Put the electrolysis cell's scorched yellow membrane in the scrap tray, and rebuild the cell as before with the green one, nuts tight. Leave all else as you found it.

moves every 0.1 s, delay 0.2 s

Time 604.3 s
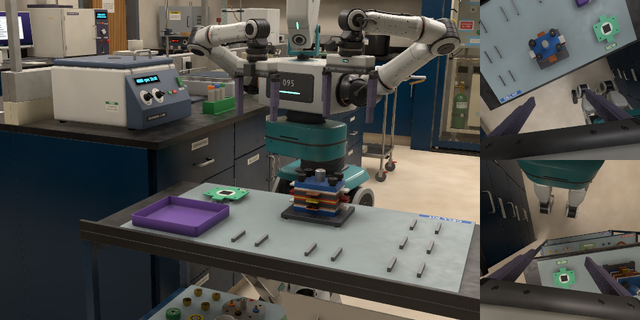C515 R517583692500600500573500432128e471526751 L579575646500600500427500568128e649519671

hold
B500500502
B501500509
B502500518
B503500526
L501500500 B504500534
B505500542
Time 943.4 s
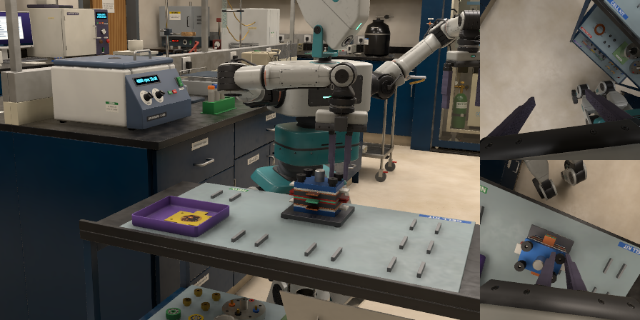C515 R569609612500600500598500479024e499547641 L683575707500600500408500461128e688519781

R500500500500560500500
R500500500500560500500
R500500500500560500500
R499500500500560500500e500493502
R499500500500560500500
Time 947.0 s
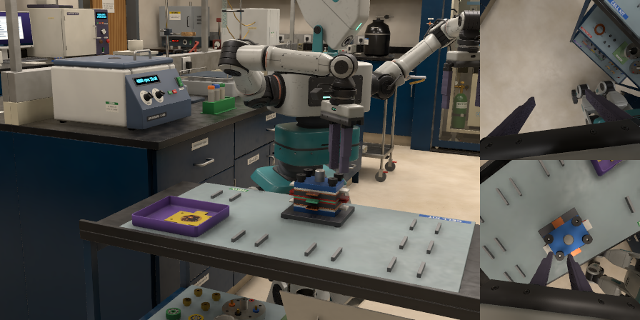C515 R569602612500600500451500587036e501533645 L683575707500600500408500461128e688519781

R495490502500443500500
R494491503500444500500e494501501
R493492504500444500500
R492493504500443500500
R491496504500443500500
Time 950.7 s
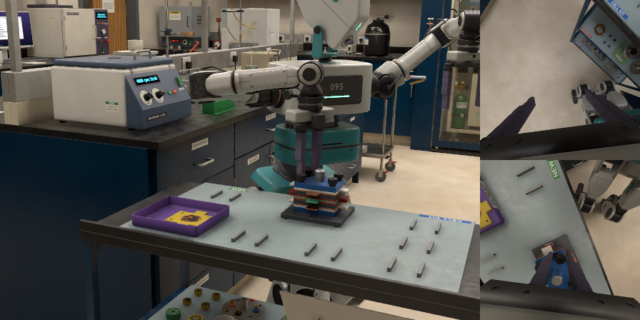C515 R550609622500600500585500552036e480553647 L683575707500600500408500461128e688519781

hold
hold
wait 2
R500500500500525500500e500495501
R500500500500550500500
R500500500500559500500
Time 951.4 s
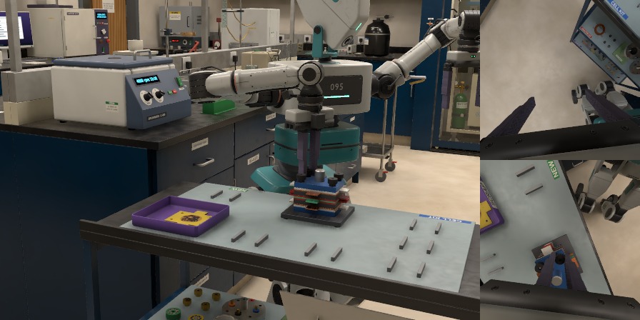C515 R550609622500600500585500552023e480553647 L683575707500600500408500461128e688519781

R500500500500559500500
R500500500500559500500e500495501
R499500500500559500500
R499500500500559500500
R499500500501560500500
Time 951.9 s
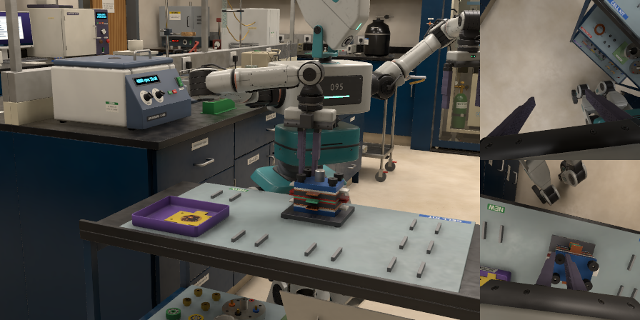C515 R550609622500600500588500453023e480551647 L683575707500600500408500461128e688519781

R499500500501560500500e500495501
R499500500500559500500
R499500500500559500500
R499500500501560500500
R499500501501560500500e499494502
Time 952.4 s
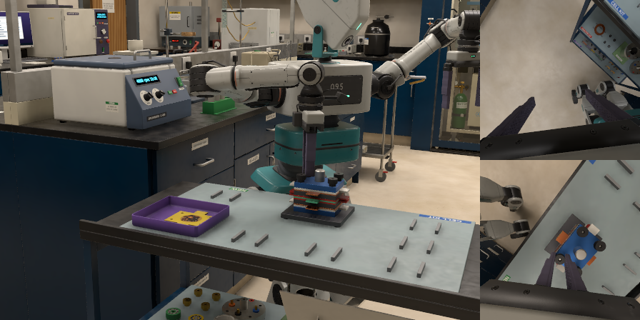C515 R550609621500600500496500400023e480549648 L683575707500600500408500461128e688519781

R499500501500559500500
R499500501501559500500
R499500501501559500500
R500500501500560500500e499494502
R500500500500561500500
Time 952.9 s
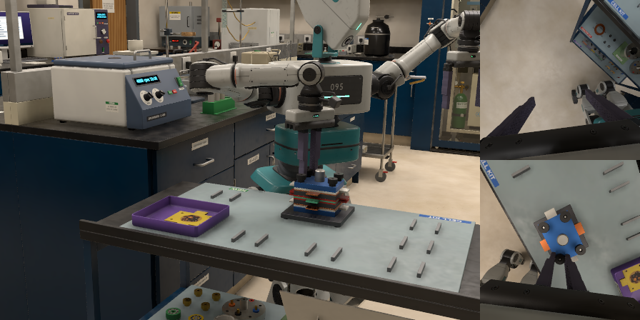C515 R550609621500600500409500460024e480547648 L683575707500600500408500461128e688519781

R500500500500560500500
R499501499500561500500
R499501500500561500500
R499500500501557500500e500494502
R499500500501535500500
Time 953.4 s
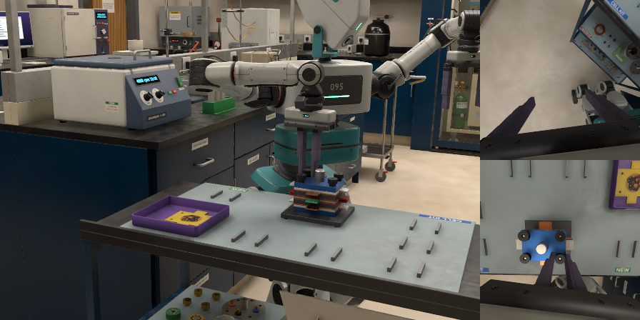C515 R550609622500600500423500564024e480545649 L683575707500600500408500461128e688519781

R500500500500513500500
hold
hold
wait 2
R500500501500507500500
R500500501500512500500
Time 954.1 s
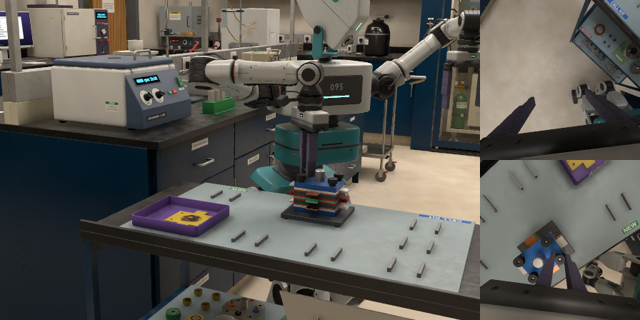C515 R550609621500600500467500594024e480544649 L683575707500600500408500461128e688519781

R500500500500509500500
hold
hold
R499500500500501500510
hold
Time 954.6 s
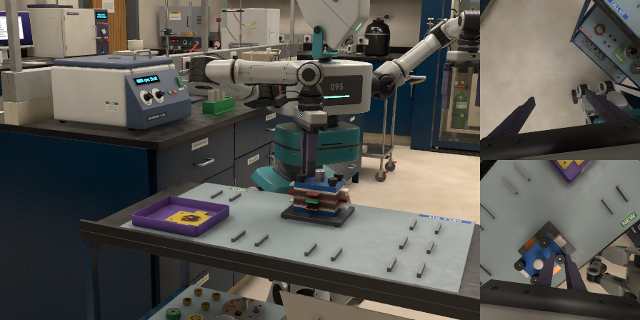C515 R550609621501600500477500597024e480543649 L683575707500600500408500461128e688519781

hold
R500500500
R501499500
R501491500
R500482500500500500540
R500474501500499500540
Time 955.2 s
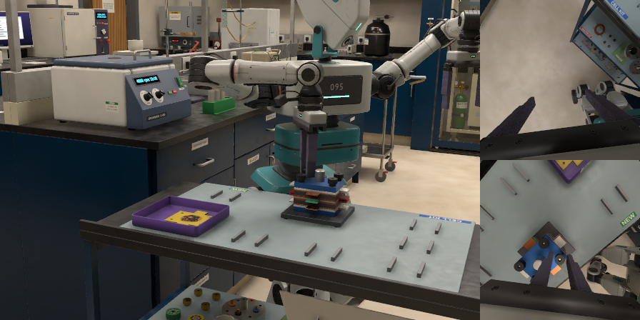C515 R550609622500600500477500597034e480543650 L683575707500600500408500461128e688519781

R501466500499498500526
R504452500497495498500
R502454515499492500500
R499469527500493500500
R498483533500494500500e493490509
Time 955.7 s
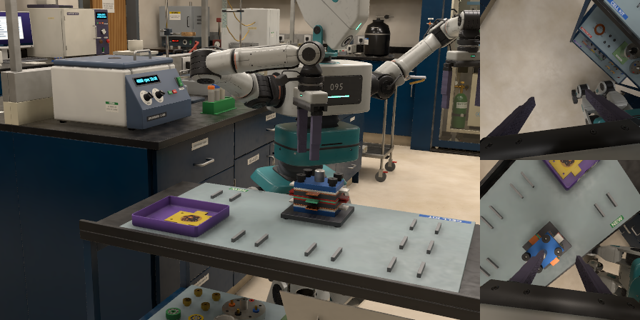C515 R550593623500600501473500596080e481538651 L683575707500600500408500461128e688519781

R498498526500495500500
R499506514500497500500
R500507506501498500500
hold
R500500500
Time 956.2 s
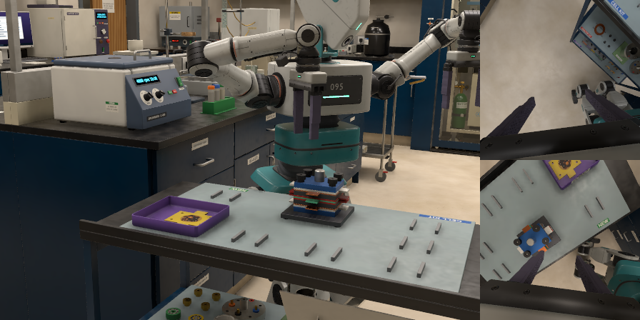C515 R549586636500600499463501593080e478535654 L683575707500600500408500461128e688519781

hold
hold
hold
hold
hold
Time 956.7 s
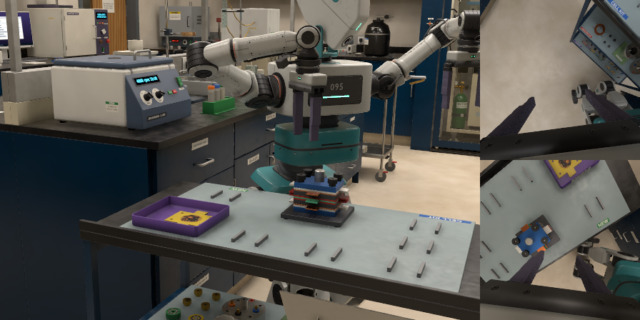C515 R549586636500600500463500593080e478535654 L683575707500600500408500461128e688519781

hold
hold
hold
hold
hold
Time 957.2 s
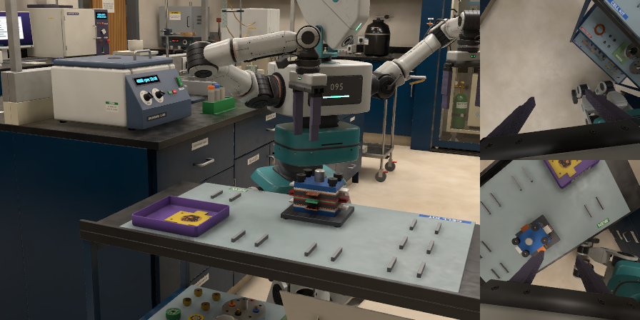C515 R549586636500600500463500593080e478535654 L683575707500600500408500461128e688519781

done
